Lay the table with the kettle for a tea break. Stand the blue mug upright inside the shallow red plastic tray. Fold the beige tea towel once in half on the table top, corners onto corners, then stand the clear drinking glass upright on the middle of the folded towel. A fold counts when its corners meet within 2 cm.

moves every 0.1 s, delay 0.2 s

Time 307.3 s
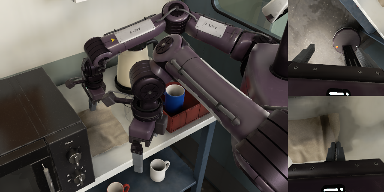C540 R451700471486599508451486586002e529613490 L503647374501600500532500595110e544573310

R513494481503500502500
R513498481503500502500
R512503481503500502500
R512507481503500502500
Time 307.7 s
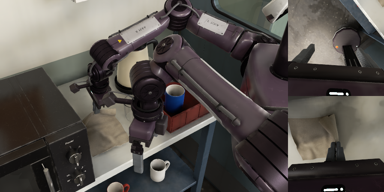C540 R456697462483597514451479585002e530609490 L503647374501600500532500595110e544573310

R513510481503500502500
R512511482503500502500
R511512483503500502500
R511513484503500502500
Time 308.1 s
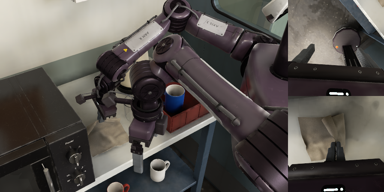C540 R462701453479596519452473584002e528610486 L503647374501600500532500595110e544573310

R510514486504500502500
R509515487504500502500
R508515488503500502500e494506485
R507514490502499502500
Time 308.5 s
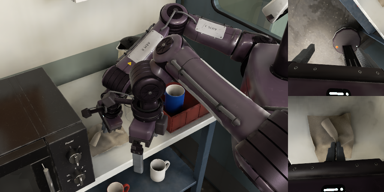C540 R466707446476594524453467582002e525613481 L503647373501600500532500595110e544573310

R505511493502499502500
R504509496502500501500
R503504498
R502501500
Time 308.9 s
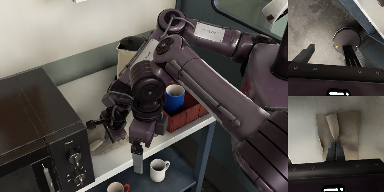C540 R468713442474593527453463580002e524615477 L503647373501600500532500595110e544573310

hold
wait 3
R501499501500500501514
hold
hold
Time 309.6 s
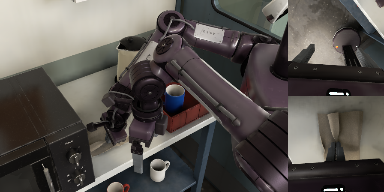C540 R468713442474593527453463580002e523616476 L503647373501600500532500595110e544573310

hold
hold
hold
R502499500499500499512
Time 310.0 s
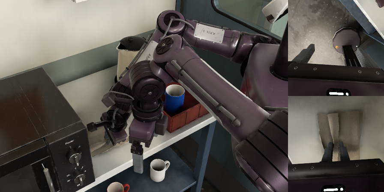C540 R468713442474592528454463580016e524615477 L503647373501600500532500595110e544573310

R502498498495500497500
R502497496491500495507
R504498496492500495500
R504499497494500496500
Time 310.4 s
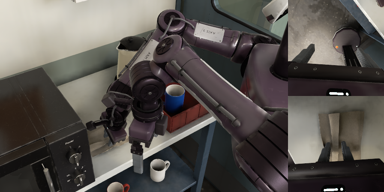C540 R468713441478595521452471583035e524616480 L503647373501600500532500595110e544573310

R503499497
R502499499499500499500
hold
hold
